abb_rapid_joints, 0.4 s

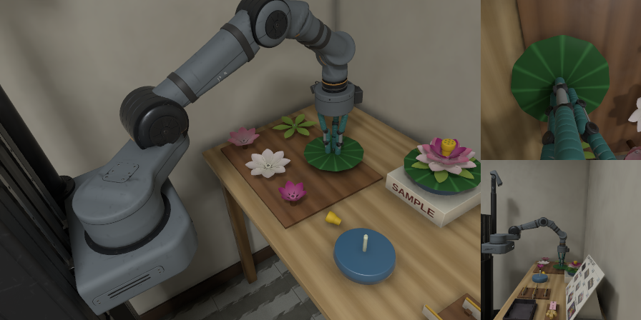R joints -43 38 62 70 -15 56 42, 637 154 46, 0 0 -100, -77 -63 0, 17. Torso joints 750. Base. Camera 107 -494 699, 27 73 -62, 88 -45 -15
MoveAbsJ [-43.3,37.6,62.0,70.2,-15.0,56.1,41.7], vmax, fine, tool0;
g_MoveTo 16.8;
Set_torso [749.9];
Set_base [0.0,0.0,0.0];

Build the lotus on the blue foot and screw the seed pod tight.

MoveAbsJ [-43.9,38.3,60.7,70.3,-15.4,57.4,41.1], vmax, fine, tool0;
g_MoveTo 12.9;
